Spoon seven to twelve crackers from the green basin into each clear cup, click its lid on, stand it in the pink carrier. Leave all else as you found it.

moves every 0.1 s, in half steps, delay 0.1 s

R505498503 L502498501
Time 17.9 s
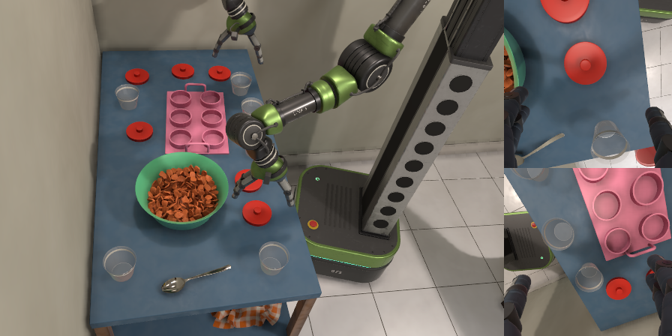C548 R514707555500600500402500518126t500425646i512574647m488574647e576628585 L535732432500600500598500482126t500575645i512426647m488426647e589654478

R496494501495506503500
R481488499488518509500
R462480497477532516500
R447470495469546523500
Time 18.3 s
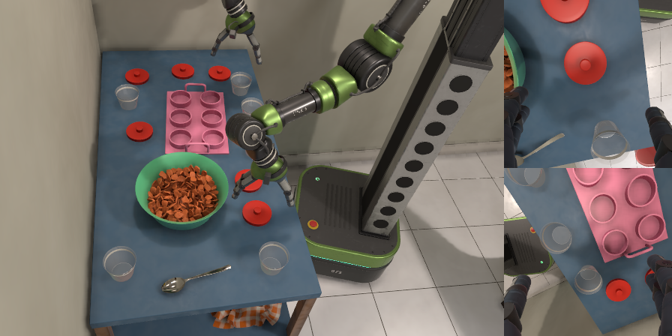C548 R512706554497600496403498523126t500425646i512574647m488574647e576629586 L535732432500600500598500482126t500575645i512426647m488426647e589654478

R437460496460552527500
R433450495450554532500
R433442497446550537500
R437438498444548539500
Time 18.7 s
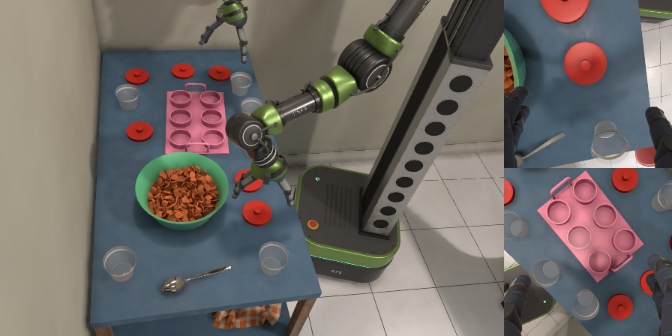C548 R500700552478595477415493552126t500425646i512574647m488574647e581636593 L535732432500600500598500482126t500575645i512426647m488426647e589654478

R442436499447546541500
R446436500448544540500
R453442502454540537500
R465454501462532528500
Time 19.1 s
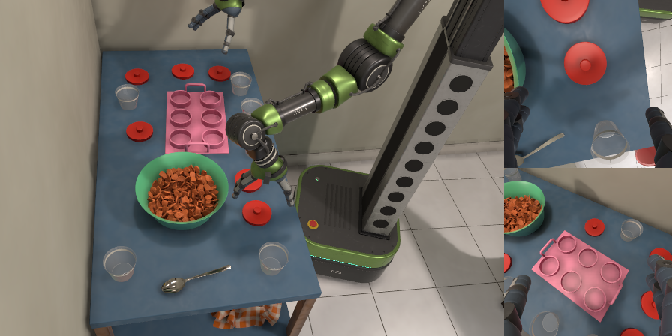C548 R489689551450577459433496574126t500425646i512574647m488574647e590645600 L535732432500600500598500482126t500575645i512426647m488426647e589654478

R478470502476520519500
R490484503488510511500
R498492501495504505500
hold
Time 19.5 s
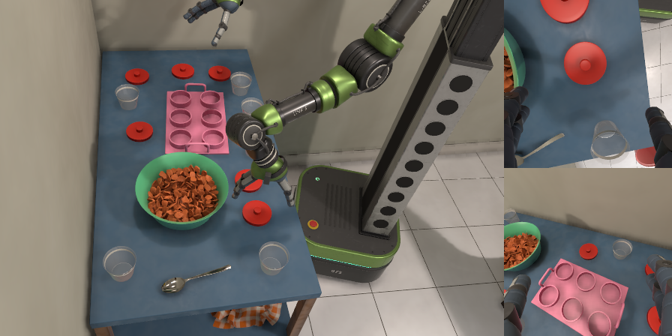C548 R485684551438565456442500582126t500425646i512574647m488574647e595649602 L535732432500600500598500482126t500575645i512426647m488426647e589654478

R502498501
hold
hold
B500504502
B501510504
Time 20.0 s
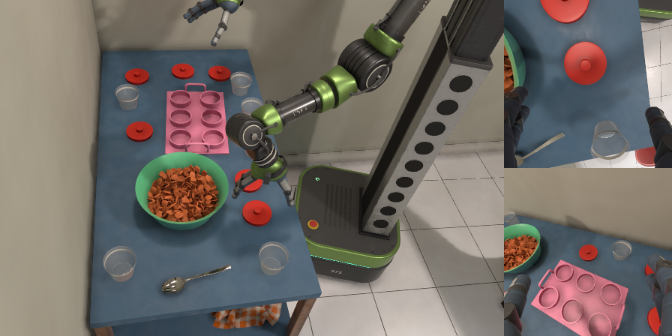C548 R485684551437564456443500582126t500425646i512574647m488574647e596649602 L535731432500600500598500482126t500575645i512426647m488426647e589654477

B502518507
B503525510
B504532513
B504537515
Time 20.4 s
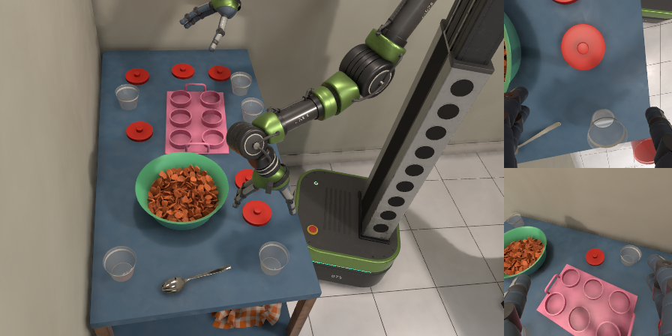C548 R483684540438564454441500581126t500425646i512574647m488574647e593649595 L535731422500600500599500485126t500575645i512426647m488426647e589654470

B505543518
R504498499 B505548520
B506553522
B506556523
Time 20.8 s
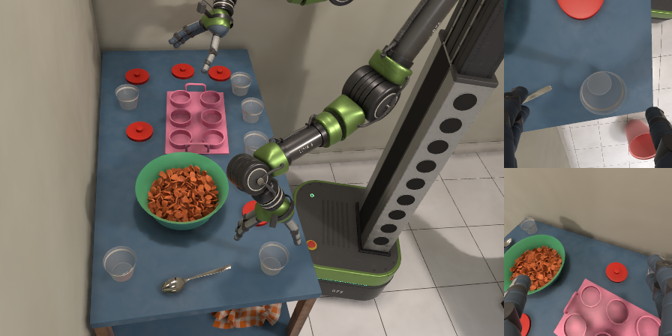C548 R478684513441564451437500577126t500425646i512574647m488574647e586649575 L537731397500600500599500490126t500575645i512426647m488426647e588654450

B506560525
B506562525
B506564526
B506565527
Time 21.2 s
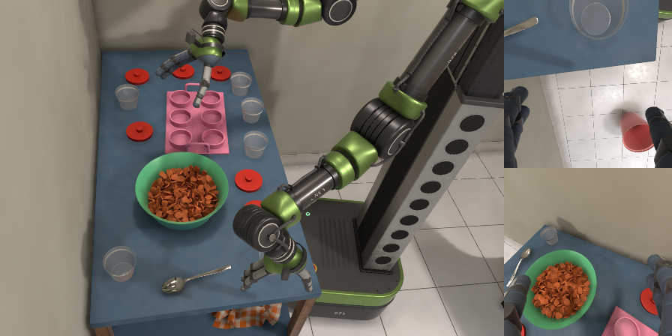C548 R475684475444564447431500573126t500425646i512574647m488574647e578649546 L542732365500600500600500497126t500575645i512426647m488426647e589654422

B506565527
B506564526
B506563526
B506561525
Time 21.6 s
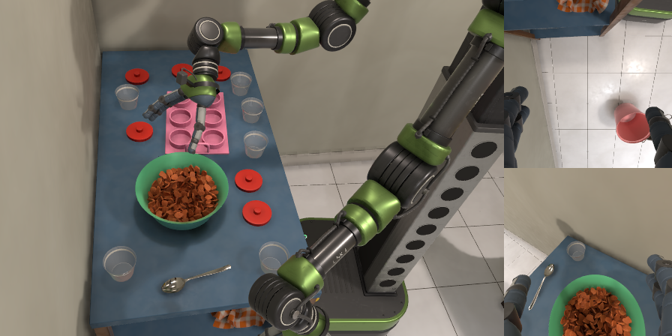C548 R474684435449564443426500567126t500425646i512574647m488574647e572650514 L550732330500600500600500505126t500575645i512426647m488426647e592654391

B506557524
B506553522
B506549520
B505544518
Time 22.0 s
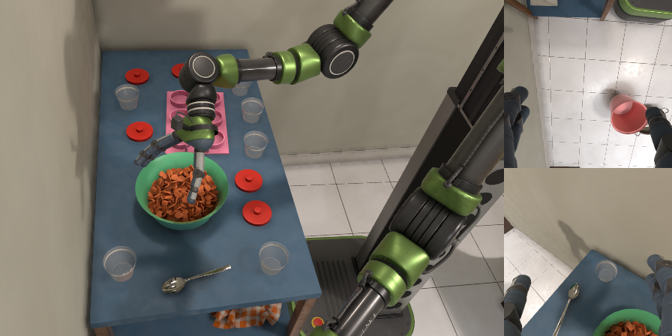C548 R477684396453564440421500561126t500425646i512574647m488574647e568650478 L560732297500600500599500512126t500575645i512426647m488426647e598654358

B504538516
B503532513
B503526510
B502519508
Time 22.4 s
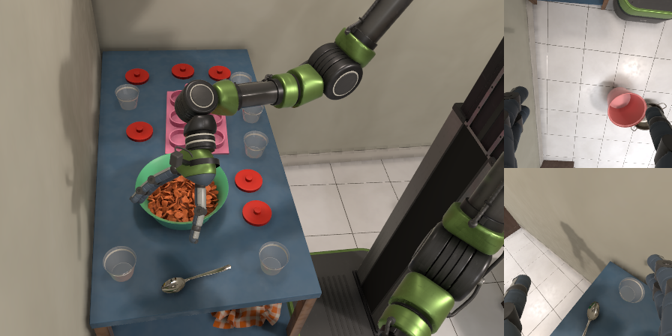C548 R479684377455564438419500558126t500425646i512574647m488574647e567650464 L565732281500600500599500516126t500575645i512426647m488426647e601654345

B501512505
hold
hold
hold
